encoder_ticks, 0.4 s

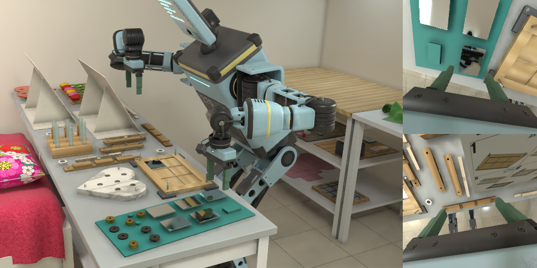R joints 122 39 -59 124 -74 115 -93, 397 -170 213, 0 0 -100, 0 -100 0, 110. L joints 119 98 -87 124 89 -88 32, 356 478 62, 0 0 -100, 10 -99 0, 72. Torso joints 303. Base. Camera 1070 1692 727, -44 -83 -34, -89 46 3
3431,2495,1376,3453,1204,3360,993,110,3403,3158,1056,3456,3065,1044,2415,72,303,0,0,2048

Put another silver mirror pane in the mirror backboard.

3431,2496,1376,3453,1204,3360,993,110,3364,3121,1029,3417,3031,1102,2409,72,303,0,0,2048
